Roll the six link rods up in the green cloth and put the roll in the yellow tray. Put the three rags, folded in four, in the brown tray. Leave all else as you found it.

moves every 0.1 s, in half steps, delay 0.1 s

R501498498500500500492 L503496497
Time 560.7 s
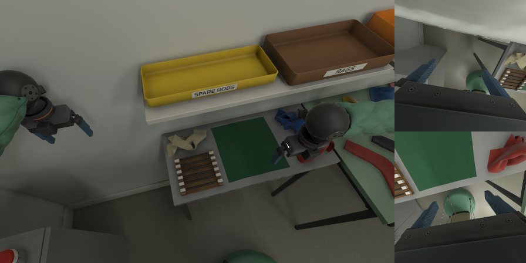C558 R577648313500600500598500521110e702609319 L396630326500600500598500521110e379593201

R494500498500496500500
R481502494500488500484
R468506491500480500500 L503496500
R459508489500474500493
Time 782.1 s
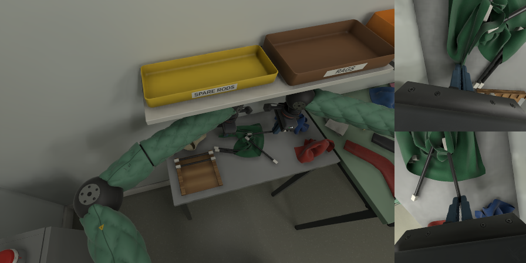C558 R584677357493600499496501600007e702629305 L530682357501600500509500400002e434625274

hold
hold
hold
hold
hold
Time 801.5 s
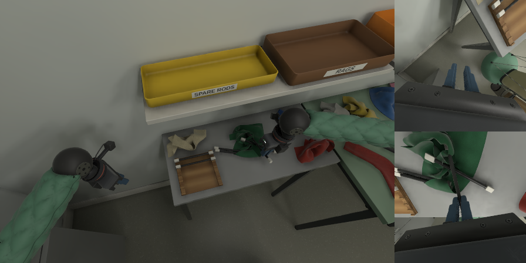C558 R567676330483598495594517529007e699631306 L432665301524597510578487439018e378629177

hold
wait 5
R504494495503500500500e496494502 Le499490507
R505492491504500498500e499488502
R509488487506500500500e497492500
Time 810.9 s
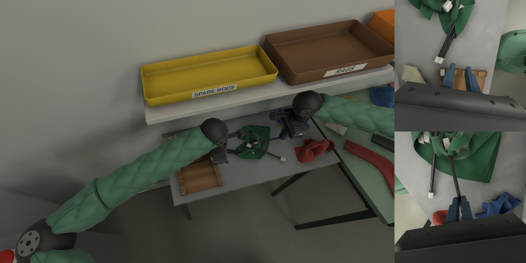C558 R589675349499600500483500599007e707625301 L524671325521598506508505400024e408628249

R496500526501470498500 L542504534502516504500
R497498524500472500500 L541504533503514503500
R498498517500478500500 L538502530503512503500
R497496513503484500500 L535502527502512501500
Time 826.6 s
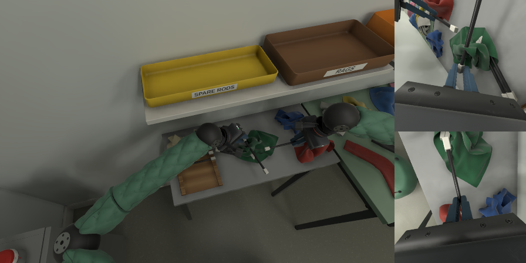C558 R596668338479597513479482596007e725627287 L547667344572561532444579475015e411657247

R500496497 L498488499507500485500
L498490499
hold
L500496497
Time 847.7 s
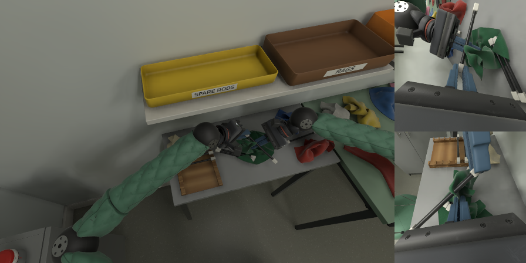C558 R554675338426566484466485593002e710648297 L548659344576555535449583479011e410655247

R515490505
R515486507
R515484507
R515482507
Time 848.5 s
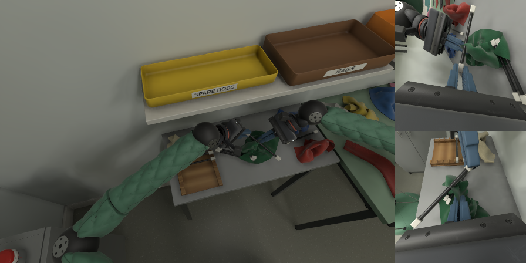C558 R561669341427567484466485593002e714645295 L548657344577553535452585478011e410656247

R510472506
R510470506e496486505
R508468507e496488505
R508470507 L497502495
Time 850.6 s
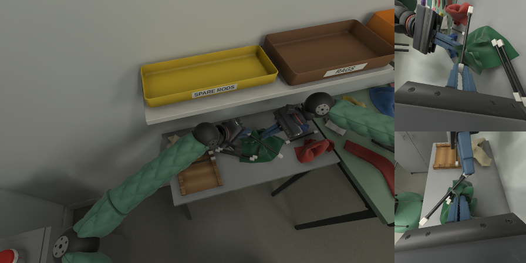C558 R563662342428567484465485593003e714642295 L549657345578552536453586478011e411656247

hold
hold
hold
hold
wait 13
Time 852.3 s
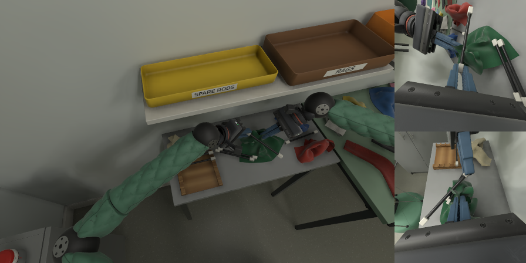C558 R563662342428567484465485593003e714642295 L548657345578552536453586478011e411656247

hold
hold
hold
hold
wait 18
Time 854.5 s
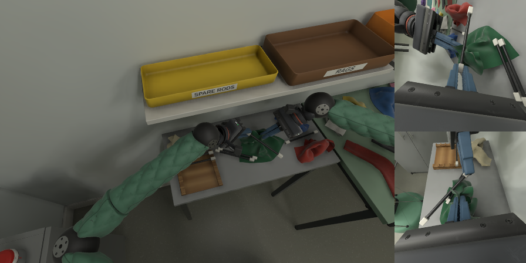C558 R563662342428567484465485593003e714642295 L548657345578552536453586478011e411656247

hold
R505496504
R502506504
R500516503
R500520503
R502522501
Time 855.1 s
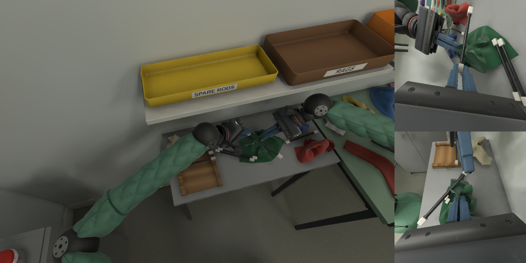C558 R563664343427567484465485593003e714643295 L548657344577552536453585478011e411656247

R500522500
R499520502
R499516502
R500508503
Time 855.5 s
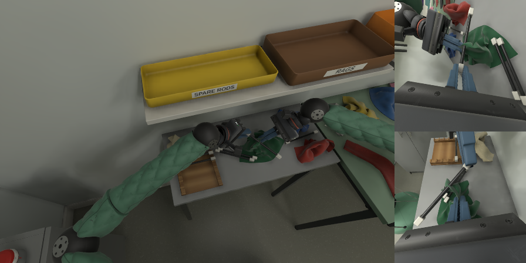C558 R562670342427566484465485593003e714646294 L548657345577553536452585478011e411656247

R502502501
hold
hold
hold
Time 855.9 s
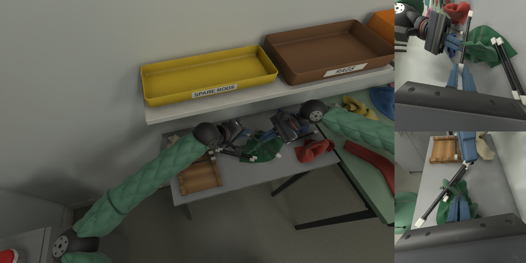C558 R562671342427566484465485593003e714646294 L548657344577553536451585478011e410655247

hold
hold
hold
hold
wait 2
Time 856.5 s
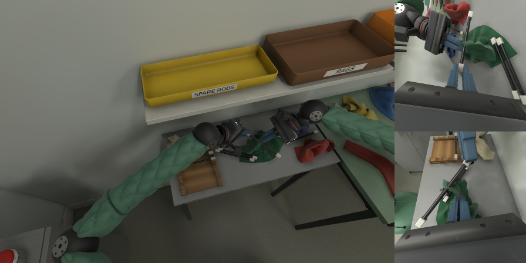C558 R562671342427567484465485593003e714646294 L548657344577553536451585478011e410655247

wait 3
R497500497
R494502495
R491504492e491500508 L498494496
R489504491 L498494496
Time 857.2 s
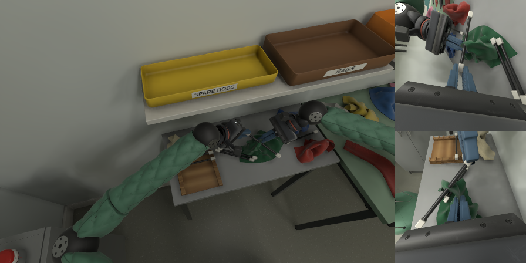C558 R561672341427566484466485593002e714646294 L548657344577553536451585478011e410655247

R489506491 L500494494
R488508492 L500494494
R490508494 L498492496
R490508496 L498488496
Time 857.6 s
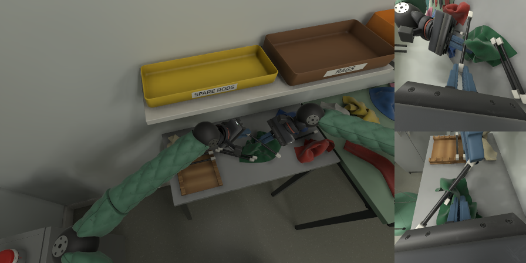C558 R559673340427566484466485593002e713646295 L548657344576554536451584478011e411655247

R490510496 L500484494
R491512498 L501482496
R491514498 L502482494
L502482494
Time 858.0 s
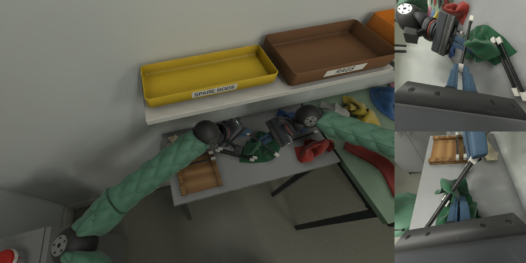C558 R558674340427566484466485593002e713647295 L548656344575555536449583478011e411654248

R494510498 L501484496
hold
hold
hold
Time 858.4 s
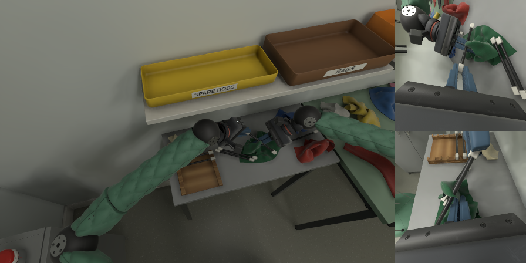C558 R558675340427566484466485593002e712648295 L547655344575556535449583478012e411653248

hold
hold
hold
hold
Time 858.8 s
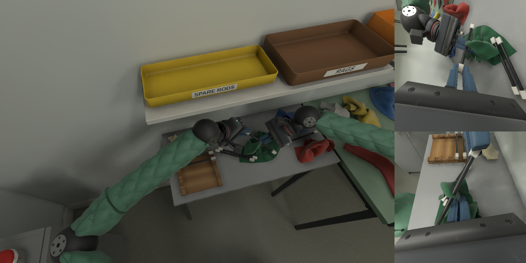C558 R558675340427566484466485593002e712648295 L547655344575556535449583478012e410653248

hold
hold
hold
hold
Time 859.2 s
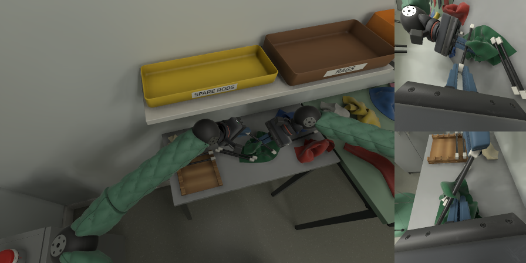C558 R558675340427566484466485593002e712648295 L547655344575556535449583478012e410653248

hold
hold
R498500499 L505494497
R502498501 L505500497
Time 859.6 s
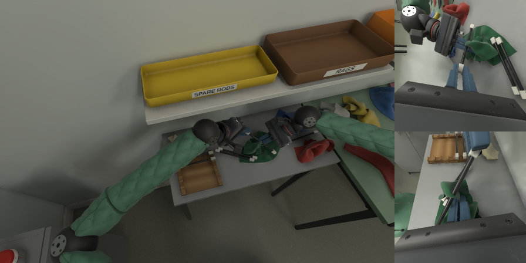C558 R558675340427566484466485593002e713648295 L547655344575556535449583478012e411653248

R503498503 L504502495
R502498504501500498528 L503502497
L503498497
hold
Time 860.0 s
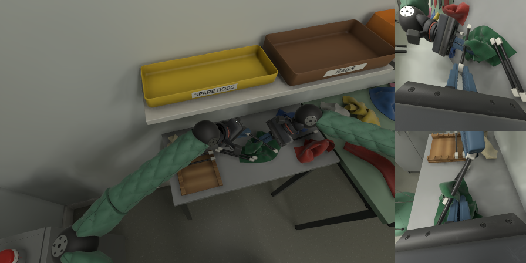C558 R559675341427566484466484593017e713648295 L548656344577554534451584478011e411655248

hold
R500494497
R506492502501502498500
R512490510501502496500
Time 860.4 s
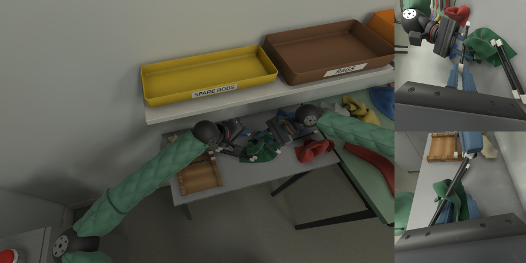C558 R559675341427567484466485593030e713648295 L548656344578553534451585478011e411655248

R523486522501502493500
R533482532499502492500
R541480538501502490500e500482503
R543480539501502490500e499478504
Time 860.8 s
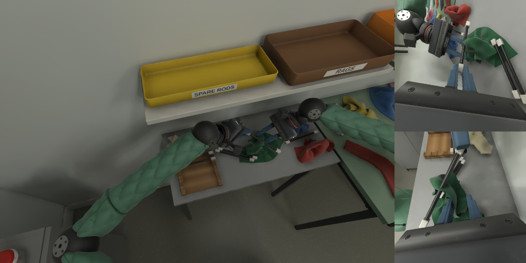C558 R565673347430570485466486593030e714646295 L548656344577553535451585478011e411655247

R541478541501502490500
R538482538501500490500
R532484530501500490500
R524486524501502493500
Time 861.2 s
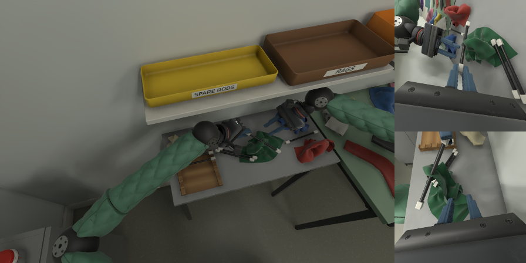C558 R574669356436575486466488593030e715640295 L548656344577553535451585478011e411655247

R512490510
hold
hold
hold
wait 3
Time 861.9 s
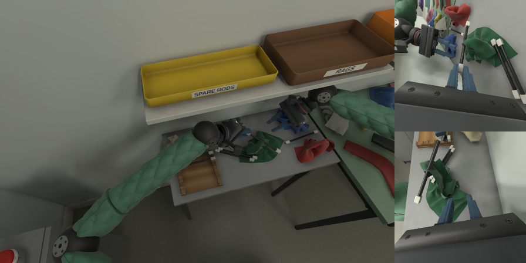C558 R576668358437576487467489594030e715640294 L548656344577553535451585478011e411655247

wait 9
L498498496496496499500
L500500494491492498500
L499502492487490500500
L501504490486490498500
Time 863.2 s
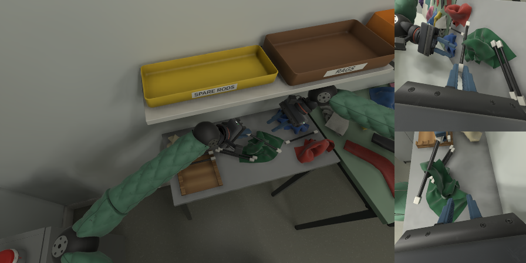C558 R576668358437576487467489594030e715640294 L548657343576555535453584471011e410655247

L502504489481488497500
L502504489481486497500e505494507
L500502487479486497500e505492507
L500504487479486497500e505496507
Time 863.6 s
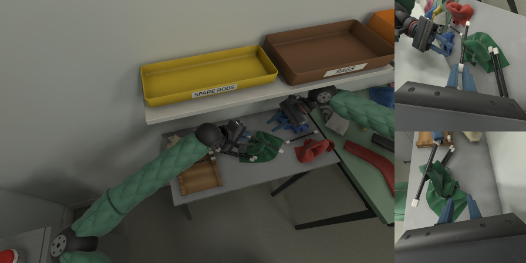C558 R576668358437576487467489594030e715640294 L549658342574558535458579456011e410653248

L502506486479486497500e505498507
L502506486479484497500e505498507
L502504486479484497500e505498507
L502506486477484496500e503498505
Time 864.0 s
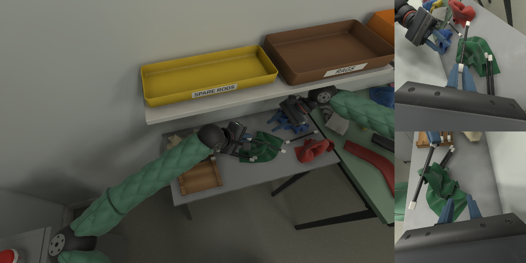C558 R576668358437576487467489594030e715640294 L549660339572561533465573441011e410651248

L503508484477484496500e503498505
L503508484477484496500e509504508
L506508481477484496500e509506508
L507510480474484496500
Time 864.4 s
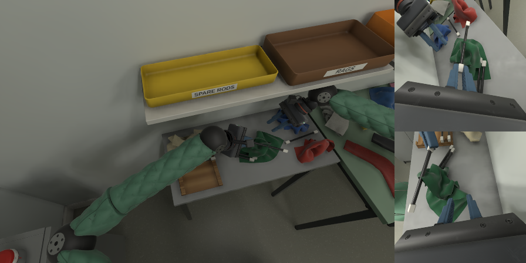C558 R576668358437576487467489594030e715640294 L550662336569565531476561424011e411650249

L508512478474482496500
L508512478474482496500
L510512477474482496500
L510512477474482496500
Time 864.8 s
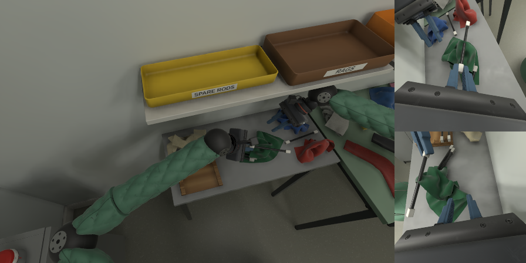C558 R576668358437576487467489594030e715640294 L552665332567569527488546412011e411650250

L511514478474482496500
L511514478476484497500
L511514478476484497500
L510512479479486497500
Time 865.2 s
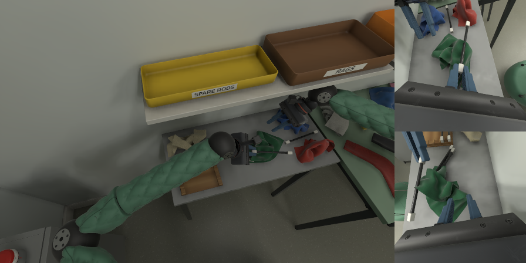C558 R576668358437576487467489594030e715640295 L555669328566572522501529404011e413651251

L510514479480486496500
L510514479479486497500e509506508
L511516481479484497500e511506509
L510514482480486496500e508506507
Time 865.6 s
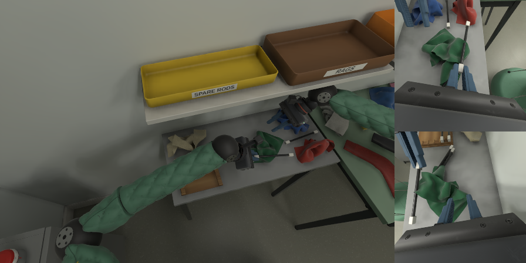C558 R576668358437576487467489594030e715640295 L557672324565574518510516402011e413651252

L509516481481486497500e505510504
L507514482483488498500e510516506
R498496499 L507512485489492498500e507514504
L508514488491494498500e507514504
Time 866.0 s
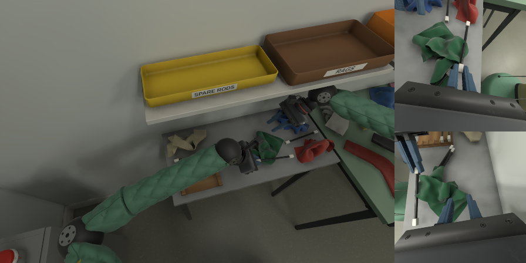C558 R576668358437576487467489594030e715640295 L559676321565574515520502402011e414653253

L505512491
L505512491
L504510493
L502512494
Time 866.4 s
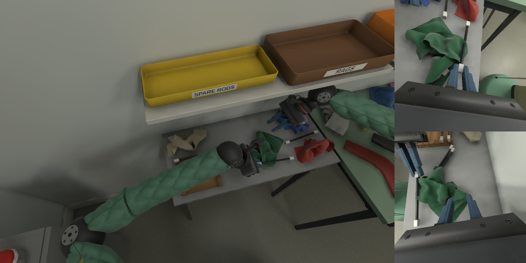C558 R576668358437576487467489594030e715640295 L560679320565575514521500402011e415654253

L501510496
L501506496
hold
hold
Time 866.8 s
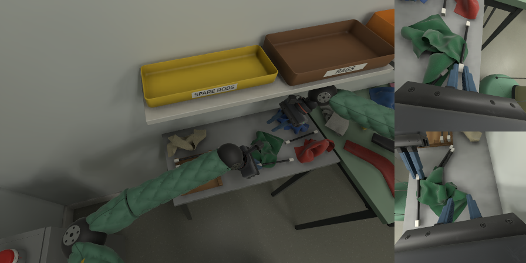C558 R576668358437576487467489594030e715640295 L561681319565574514521500402011e415655252

hold
L498498499500500500514
hold
hold
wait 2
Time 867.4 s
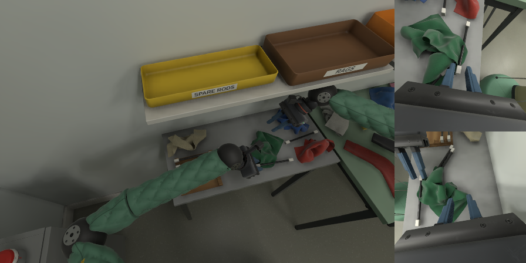C558 R576668358437576487467489594030e715640295 L561681319565575514521500402025e415656252

hold
L497492497
L493486496
L485476495
L478468492
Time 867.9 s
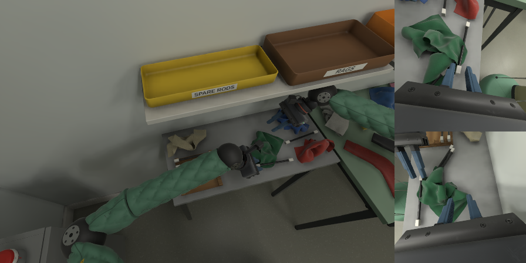C558 R576668358437576487467489594030e715640295 L560680319565575514521500402025e414655252

L472464492
L468464491
L465470491
L458476490499498502500
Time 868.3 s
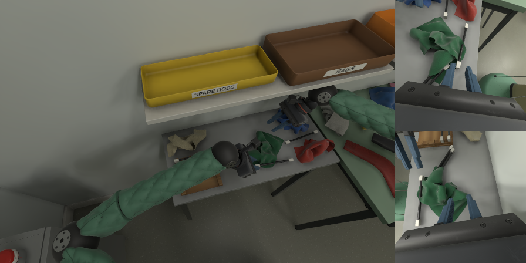C558 R576668358437576487467489594030e715640295 L555674318565575514521500402025e411652249

L452482488496496505500e477484475
L445484487493494508500e474478472
L437486485492490509500e472476468
L429488484490488512500e472480465
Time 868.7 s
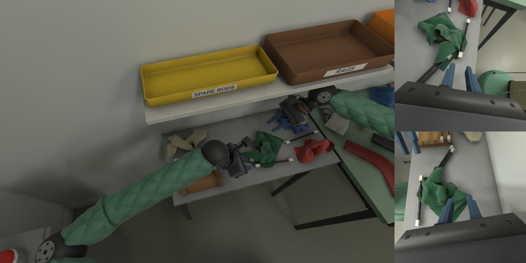C558 R576668358437576487467489594030e715640295 L544669316562577514525498403025e403646241

L424486481487486512500e469472463
L416486481485484514500e469468460
L412490479486482517500
L412488479486482517500
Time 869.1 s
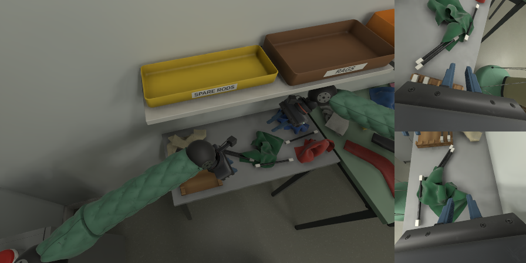C558 R576668358437576487467489594030e715640295 L527667312553584513536492407025e396640231

L409490480484480515500
L409490480484478515500
L412492479484478515500
L414492481486480517500e482476463
